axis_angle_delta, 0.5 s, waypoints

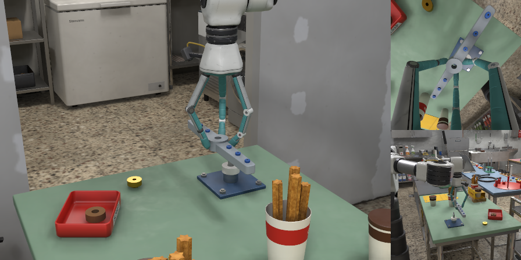R 450 -91 111, 0 1 -100, -99 -14 -1, 37, tips 0 -30 199, 20 12 198, -18 11 198. Base. Camera 784 868 522, -26 -90 -36, -96 28 -1

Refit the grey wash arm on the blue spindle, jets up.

position: -3.5 -2.1 -0.2; rotation: -0.38 0.23 0.90 1.0; gripper: 2.2; thumb: 0.0 1.7 -0.4; index: -0.6 -1.4 -0.3; middle: 0.4 -1.2 -0.2
base: 0.0 0.0 0.0
